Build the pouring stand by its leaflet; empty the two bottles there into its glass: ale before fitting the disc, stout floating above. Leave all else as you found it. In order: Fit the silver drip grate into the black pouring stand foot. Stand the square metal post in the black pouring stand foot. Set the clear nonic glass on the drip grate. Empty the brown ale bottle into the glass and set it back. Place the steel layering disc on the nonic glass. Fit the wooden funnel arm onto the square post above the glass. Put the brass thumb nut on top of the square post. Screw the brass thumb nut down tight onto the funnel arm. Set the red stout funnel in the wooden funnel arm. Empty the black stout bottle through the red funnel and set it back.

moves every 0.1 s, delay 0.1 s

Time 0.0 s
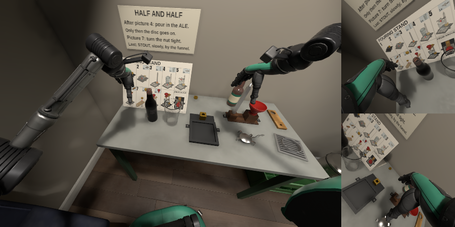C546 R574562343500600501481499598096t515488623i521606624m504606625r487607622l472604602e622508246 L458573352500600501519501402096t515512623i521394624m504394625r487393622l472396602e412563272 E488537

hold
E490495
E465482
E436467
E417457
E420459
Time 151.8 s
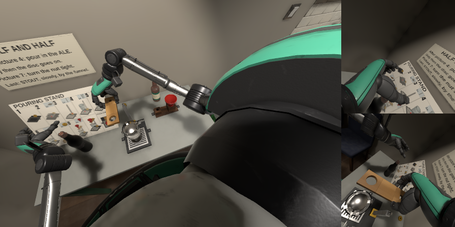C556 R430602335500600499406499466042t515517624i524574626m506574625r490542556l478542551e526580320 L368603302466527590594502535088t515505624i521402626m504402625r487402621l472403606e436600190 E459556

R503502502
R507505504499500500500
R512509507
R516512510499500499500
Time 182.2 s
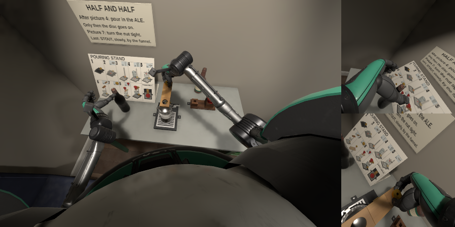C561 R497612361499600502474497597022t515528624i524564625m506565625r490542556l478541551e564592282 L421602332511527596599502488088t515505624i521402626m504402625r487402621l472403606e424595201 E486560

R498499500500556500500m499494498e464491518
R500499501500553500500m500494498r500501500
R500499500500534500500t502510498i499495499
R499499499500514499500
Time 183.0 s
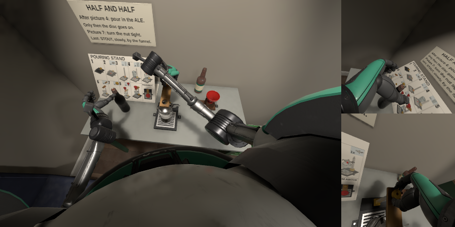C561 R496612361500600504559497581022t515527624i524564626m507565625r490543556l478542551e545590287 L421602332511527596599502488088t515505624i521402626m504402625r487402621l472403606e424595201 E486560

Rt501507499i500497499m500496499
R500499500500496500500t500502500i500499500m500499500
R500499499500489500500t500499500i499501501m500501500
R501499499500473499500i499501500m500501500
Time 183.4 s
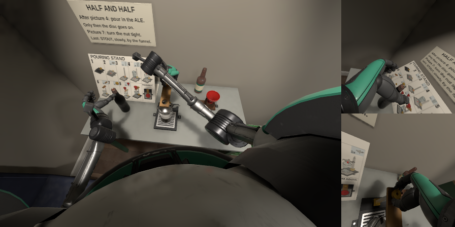C561 R496612361500600503558497582023t515526625i524564626m507565626r490543556l478542551e545590287 L421602332511527596599502488088t515505624i521402626m504402625r487402621l472403606e424595201 E486560

R501499498500456499500t500498500i500502500m500502500e544501498
R501500498500447499500t500498500i500503500m500503500
R501500497500444499500t500495500i500507500m500506500r500499501l500499501
R500500497500444498500t500494500i500508500m500507500r500500503
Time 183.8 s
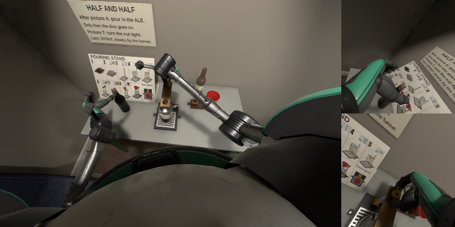C561 R496612360500600503509497600028t515524625i524567626m507568626r490543556l478542551e560590286 L421602332511527596599502488088t515505624i521402626m504402625r487402621l472403606e424595201 E486560

R500499498500444499500t500496500r500499504l501498505
R500499499500444499500r500497505l501499504
R501500500500444499500r500498506
R501500501500444499500l500500502
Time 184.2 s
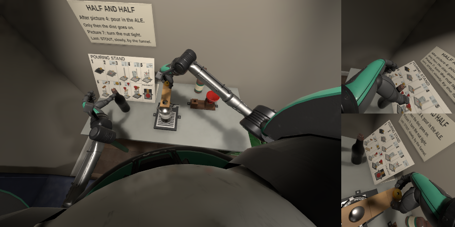C561 R496612359501600503436498577040t515519625i524575626m507574626r490541560l478540555e576584289 L421602332511527596599502488088t515505624i521402626m504402625r487402621l472403606e424595201 E486560

R502499501499444499500r500500502
R501499501499444500500r500500502l500500502
R500499501499444500500
R499499501500444499500l500500502
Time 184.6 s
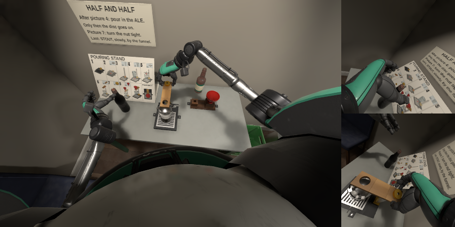C561 R497612360501600504400501510041t515519625i524575626m507575626r490540565l478540557e576576298 L421602332511527596599502488088t515505624i521402626m504402625r487402621l472403606e424595201 E486560

R499499501500444499500
R499499501500444498500l501500501
R500499500500448498500
R500498500500463499500
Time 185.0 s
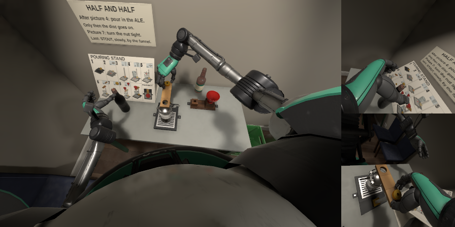C561 R496612360500600504423502436041t515519625i524575626m507575626r490540566l478540559e561567310 L421602332511527596599502488088t515505624i521402626m504402625r487402621l472403606e424595201 E486560

R500499500500481499500
R501500500500493499500
hold
hold
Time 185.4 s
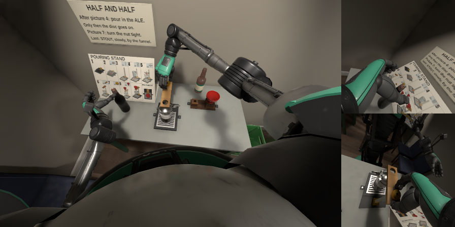C561 R496612360499600504450503414041t515519625i524575626m507575626r490540566l479540559e552561313 L421602332511527596599502488088t515505624i521402626m504402625r487402621l472403606e424595201 E486560

hold
R500500500500501500500t500504500i500495500m500496500
R501501501t500506500i500493500m500494500
R502501501500502500500t500506500i500493500m500494500
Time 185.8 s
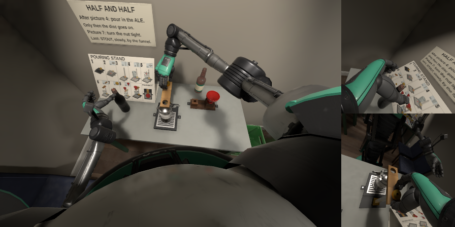C561 R497612360500600504450503414039t515520625i524574626m507574626r490540566l479540559e551561313 L421602332511527596599502488088t515505624i521402626m504402625r487402621l472403606e424595201 E486560

R501500500500503500500t500505499i500493499m500494499
R500500499500507500500t500505500m500495500
R500500500500514500500t500502500i500498500m500499500
R500500501500530501500t501510498i499495499m499495498r500500499
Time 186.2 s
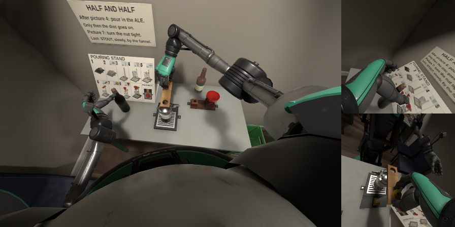C561 R497612360500600504445503416024t515526624i524565625m507566626r490540566l479540559e553562313 L421602332511527596599502488088t515505624i521402626m504402625r487402621l472403606e424595201 E486560

R500500501500546502500t502521493i499490497m499490495r500500497l500500497
R500500500500554502500t503522492i499490496m499489495
R500499500500556502500t503520494i499490497m500488496r500500497
R500499500500556502500t502517495i499492498m500489497r500500497l501501498
